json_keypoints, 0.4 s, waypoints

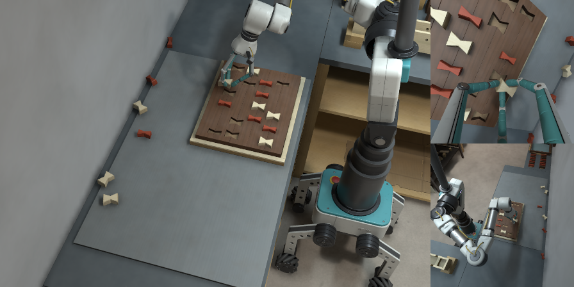R 551 7 891, 24 14 -96, 97 -9 23, 17, tips 0 -13 199, 14 8 199, -13 8 200. Base. Camera 257 1370 2259, 15 -61 -78, -96 -27 2
{"arm": {"points": [522.0, -8.9, 1006.1, 533.2, 9.1, 886.6, 568.9, 5.8, 895.1], "thumb": [0.0, -13.1, 199.2], "index": [13.5, 8.1, 199.4], "middle": [-13.3, 8.0, 199.7]}, "base": [0.0, 0.0, 0.000]}

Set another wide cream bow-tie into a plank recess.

{"arm": {"points": [506.5, -1.0, 988.0, 523.5, 17.3, 870.1, 545.3, 16.0, 875.2], "thumb": [0.0, -2.3, 195.9], "index": [-0.7, 0.2, 194.0], "middle": [1.4, -0.8, 194.1]}, "base": [0.1, 0.2, 0.000]}
